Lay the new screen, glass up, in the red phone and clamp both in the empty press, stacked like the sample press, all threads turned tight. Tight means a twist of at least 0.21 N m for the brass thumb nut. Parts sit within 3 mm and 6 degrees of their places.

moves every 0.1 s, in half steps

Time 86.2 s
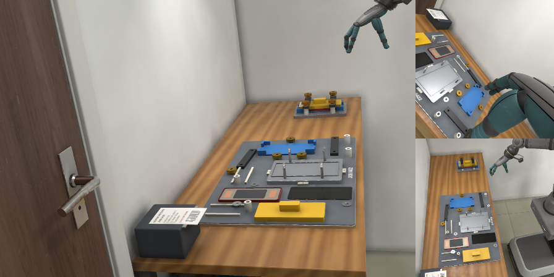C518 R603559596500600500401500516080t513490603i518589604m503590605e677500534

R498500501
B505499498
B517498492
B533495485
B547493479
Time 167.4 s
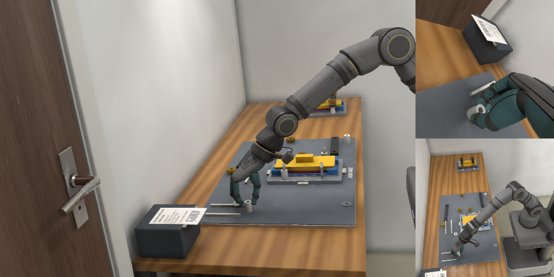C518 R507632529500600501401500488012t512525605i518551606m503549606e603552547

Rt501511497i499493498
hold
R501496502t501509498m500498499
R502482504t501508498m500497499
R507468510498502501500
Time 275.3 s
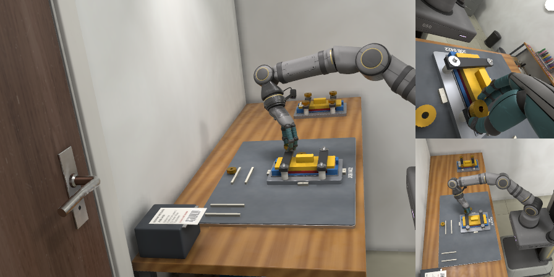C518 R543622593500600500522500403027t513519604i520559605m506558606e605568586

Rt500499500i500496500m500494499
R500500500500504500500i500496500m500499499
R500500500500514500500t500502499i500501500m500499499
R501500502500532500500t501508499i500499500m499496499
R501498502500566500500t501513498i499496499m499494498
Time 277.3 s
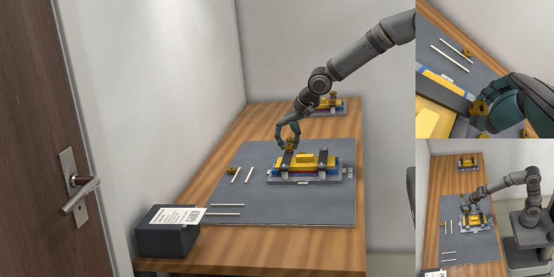C518 R543622593500600498419501558022t512523604i520557606m505557606e630539552

R498500501504600498500
R499500503504614498500
R499500503506628498500
R499500503506638498500
R498500501505642496500
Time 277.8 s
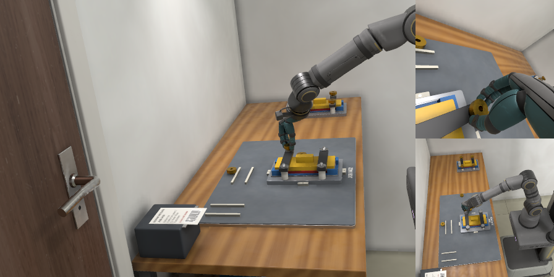C518 R543622593499600498472502596022t513522604i520557606m505556606e620542550

R500500500503644497500
R500500500501644497500
R500500500502644499500
R500500500502638499500
R500500500502624499500
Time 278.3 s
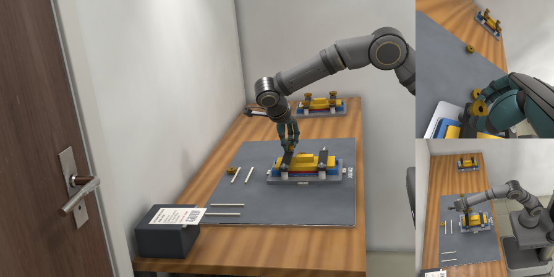C518 R543622593500600500569500572022t512521605i520556605m505556606e600555551

R500500500499598498500
R500500500499562498500
hold
R500500500500512500500
hold
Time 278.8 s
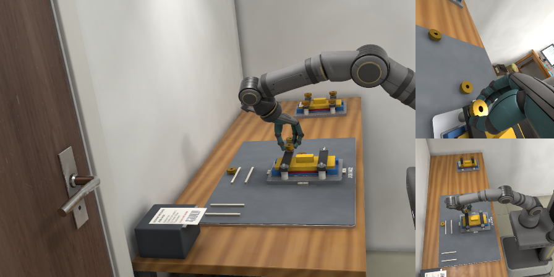C518 R543622593500600500593500536022t512521605i520556605m505556606e592563555

hold
hold
Rt501508498i499496499m500495498
R500500500500496500500t500501500i500499500m500499500
R500500500500482500500t500499500i500501500m500501500
R500500500500462500500t500499500i500502500m500501500
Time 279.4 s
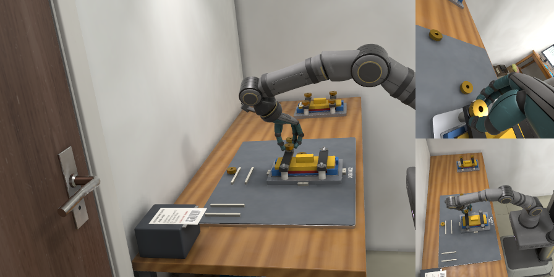C518 R543622593500600500593500537024t512520605i520556606m505557606e592563555

R500500500500428500500t500498500i500502500m500502500
R501500502500396500500t500498500i500503500m500503500
R501498502500374500500t500495500i500505500m500507500
R500498500500362500500t500497500m500505500
R500498500500358500500m500503499
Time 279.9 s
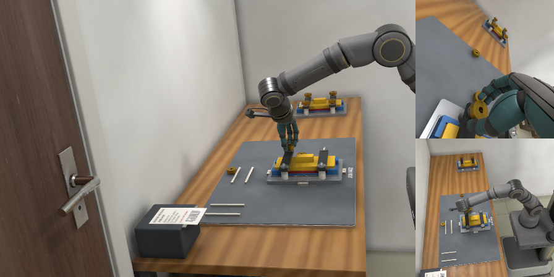C518 R543622594500600500545500589035t512515605i520562606m505563606e604551550

R499500498500356500500
R501500497500358500500
R502500499500358500500
R501500497500364500500
R502500499498372501500
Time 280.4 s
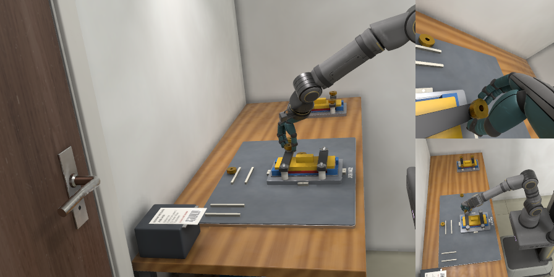C518 R543623593501600499462501592035t512515605i520563606m505563605e623541550

R500498500499384503500
R499498503501396502500
R497496503502408504500
R498498505503412501500e513500529
R498498505501410502500
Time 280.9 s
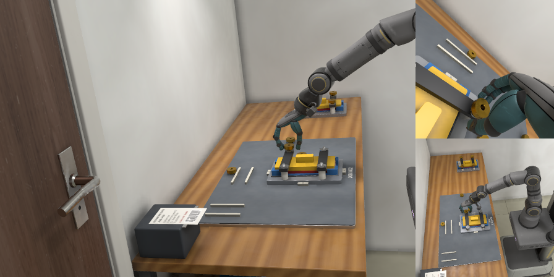C518 R544623593502600500409502541035t512515605i520563606m505563605e630540553

R497498503501406502500e501508554
R496496502499398503500
R496494500499384503500
R496496502497370503500
R498498501497360503500
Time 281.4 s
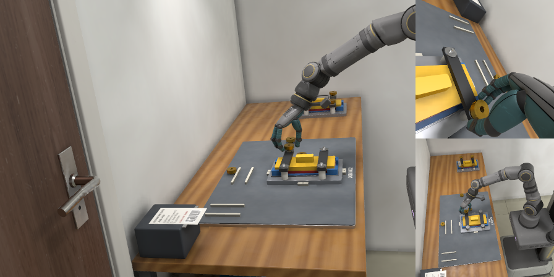C518 R543622593502600500402502479035t512515605i520563606m505563605e628542565

R499498503497358503500
R502500504499356503500
R502500504499358503500
R503502503500358500500
R503502501500364500500
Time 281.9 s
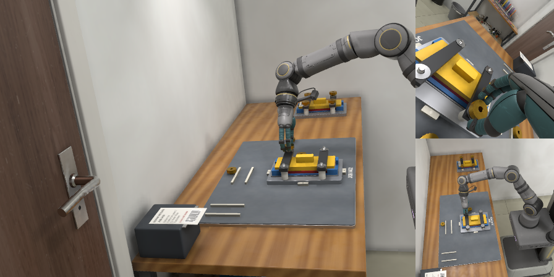C518 R543622593500600500460500408035t512515605i520563606m505563605e617555583

R501500502499376498500
R501500502499402498500
R501500502499436498500
hold
hold
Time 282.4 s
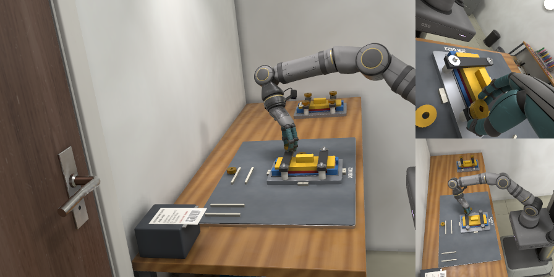C518 R543622593500600500522500402035t512515605i520563606m505563605e605568586

hold
hold
Rt500503500i500498500m500499500
R499498498t500507500i500494500m500495500
R499498498500502500500
Rt500506500i500494500m500495500
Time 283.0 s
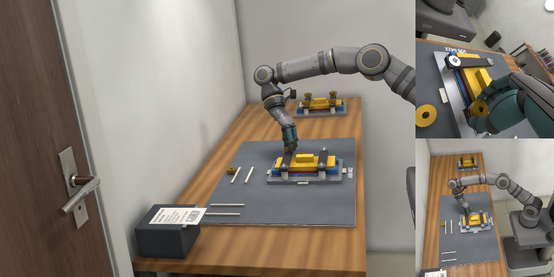C518 R543622593500600500522500403026t513520605i520558606m505559605e605568586

Rt500501500i500494500m500495500
R500498500500504500500i500499499m500495500
R500500500500514500500m500498500
R501500502500532500500t501508498i499496499m500499499
R499500503500566500500t501513497i499493499m500497498
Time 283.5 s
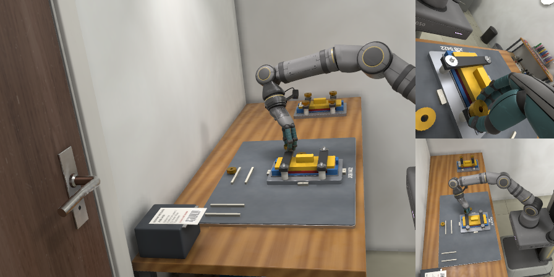C518 R543622593500600500513500401023t512520605i520556605m505557605e606567586

R500498500500600500500
R500498500500626500500
R500498500500638500500
R500500500500642500500m500496499
R500500500500644500500t502512497
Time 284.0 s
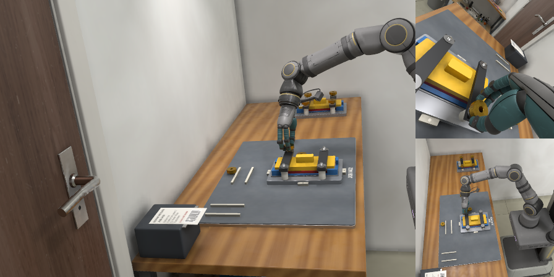C518 R543622593500600500444500417022t512521605i521555606m506556605e620552580

R500500500500644500500t502514497i499493498
R501500502500644500500t503515496m499495498
R501500502500638500500t503516496i498492498
R501500502502632499500t504516496
R501500502503618501500m500494498
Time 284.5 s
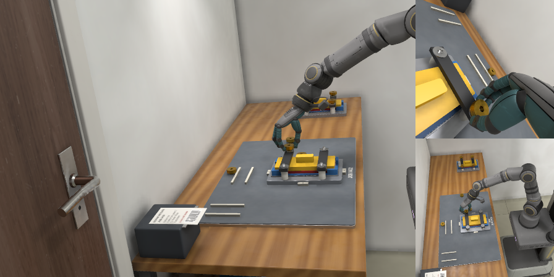C518 R543623593501600499400501497022t512522605i520556606m505557605e629541562

R500500500503604501500t503514496
R500500500501592502500e499492451
R499500498501588502500
R499500498500592500500
R498500501502598499500
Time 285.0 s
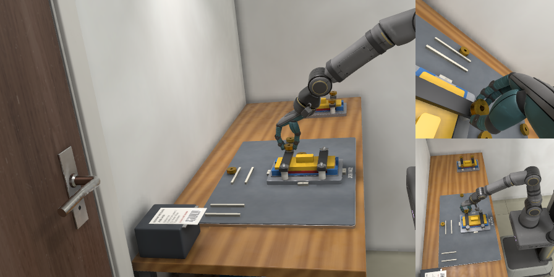C518 R543623593500600498423502564021t512523604i520557606m505558605e630539552

R499498503504608498500e458510477
R499498503506620498500
R499498503506632498500
R499498503506640498500t502512497i498489497
R498498501505644496500
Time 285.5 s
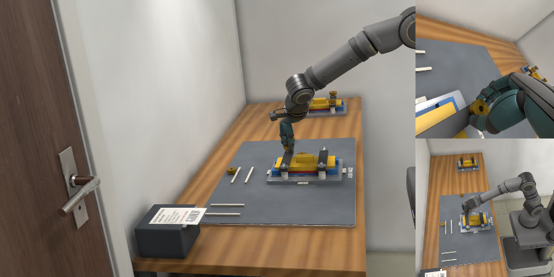C518 R543623593500600499494501600022t513522605i520556606m505556605e619543549

R498500501503644497500
R500500500501644497500
R500500500502642499500t501515496i499491497m500495498
R499500498502634499500
R499500498502620499500
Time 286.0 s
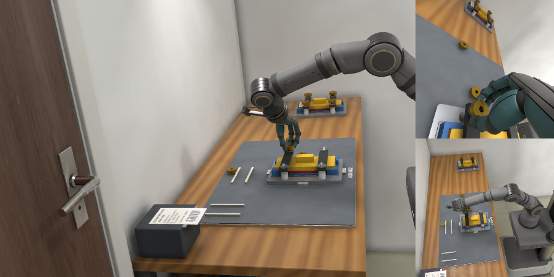C518 R543623593500600500578500563022t512522605i521555605m505556605e598556549

R501500497499592498500
R502500499499556498500
hold
hold
hold
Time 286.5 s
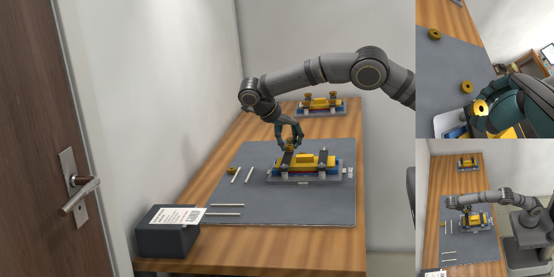C518 R543623593500600500594500535022t512522605i521556605m505556605e591564553

R500498500
hold
Rt503514496m500494498
hold
Rt501507498i499495499m500497499
Rt499500500i500499500m499500500
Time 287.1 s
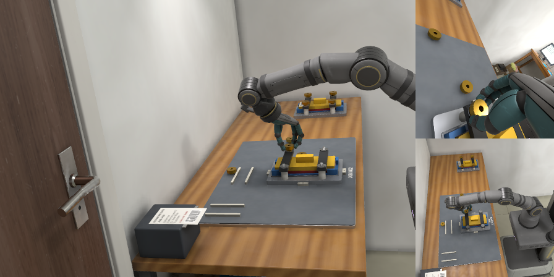C518 R543623593501600500594499535022t513521604i521556606m505557605e591564553

R500500500500490500500t499499500i500501500m500501500
R500500500500474500500t499499500i500502500m500502500
R500500500500446500500t500498500i500502500m500502500
R500498500500412500500t500497500i500502500m500503500
R501498502500384500500t500495500i499505500m500505500
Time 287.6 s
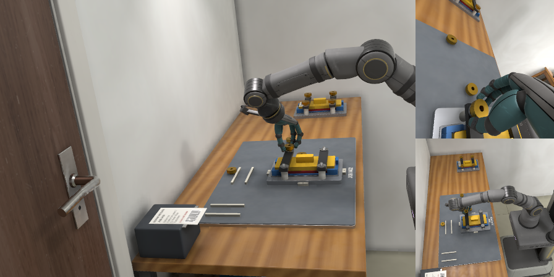C518 R543623593500600500579500561029t512518605i521559606m505560605e594560550

R501498502500366500500
R502498499500360500500t500498500m500502500
R501500497500358500500
R501500497500358500500t501500500
R500500500498358501500
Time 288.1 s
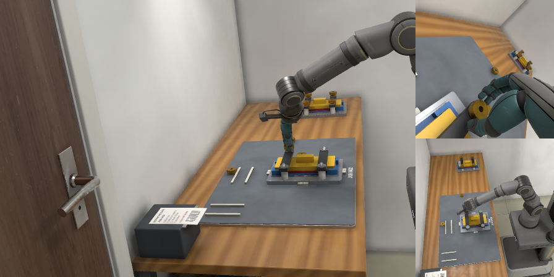C518 R543623593501600500499500600035t512515605i520563606m505563605e613545547

R500500500498360501500
R499500498498368501500
R501500497501376502500
R500498500501390502500
R499496503501402502500
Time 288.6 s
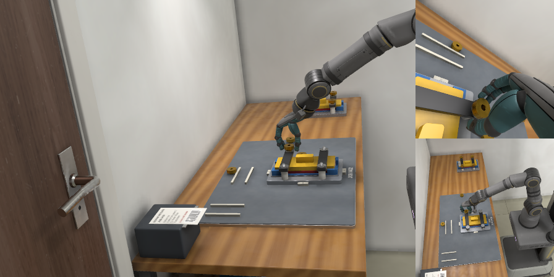C518 R543623592501600499425502566035t513515605i520563606m505563605e628540550

R498496505501412502500e517498530
R498498505501412502500
R498498505501408502500e506506550
R497498503501402502500
R496496502499390503500
